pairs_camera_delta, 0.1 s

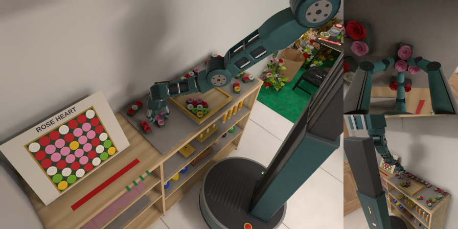R -73 10 1215, 0 66 75, 26 73 -63, 36, tips 0 -26 153, 22 13 152, -23 13 153. Base. Camera 1731, 0 -65 -76

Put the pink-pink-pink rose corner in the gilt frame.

position x=+0 y=+0 z=+0 grip=-5 thumb thumb_x=+0 thumb_y=+5 thumb_z=+0 index index_x=-3 index_y=-2 index_z=+1 middle middle_x=+5 middle_y=-3 middle_z=+0 | base forward=+0 left=+0 turn_left=+0.0
